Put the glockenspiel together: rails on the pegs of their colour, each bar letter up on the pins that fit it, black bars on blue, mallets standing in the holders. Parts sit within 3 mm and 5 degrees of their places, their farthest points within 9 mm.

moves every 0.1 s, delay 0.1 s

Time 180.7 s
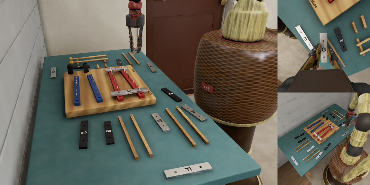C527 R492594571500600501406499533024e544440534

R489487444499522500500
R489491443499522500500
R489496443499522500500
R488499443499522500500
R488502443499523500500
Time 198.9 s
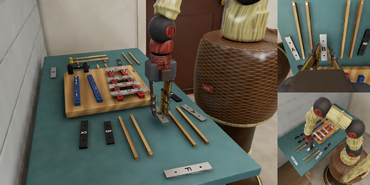C527 R512601434500600499403500476024e551439460

R482468540501520500500
R480471543501521500500
R479480546500523500500
R477489548501525500500
R477496550501526500500
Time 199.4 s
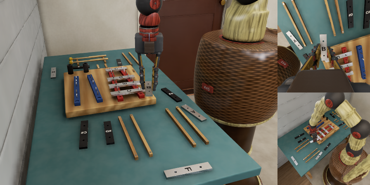C527 R503589453500600499400500510024e552431476

R476497550501526500500
R476499551501526501500
R476500551501526501500
R477501550501526500500
R477501550501527500500
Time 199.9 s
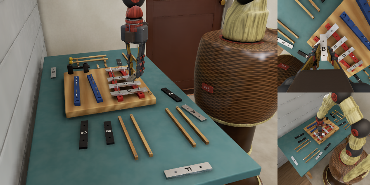C527 R489588482500600499418501557024e546432489

R477502550501526500500
R477504550501526501500
R476505550501526501500
R477506549502526500500
R479508545501524500500
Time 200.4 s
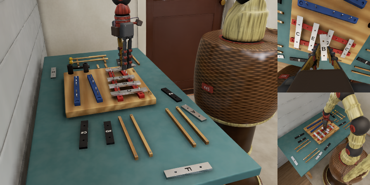C527 R478590505500600499448501586024e538437502

R482510538501520501500
R488512526501513501500
R494512513501507501500
R499508504501503500500
hold
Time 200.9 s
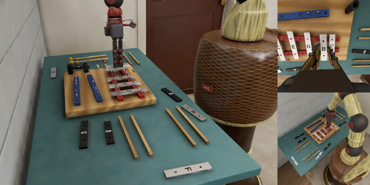C527 R471595519500600500472500596024e532443509

hold
hold
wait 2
R502500499
hold
R502499499
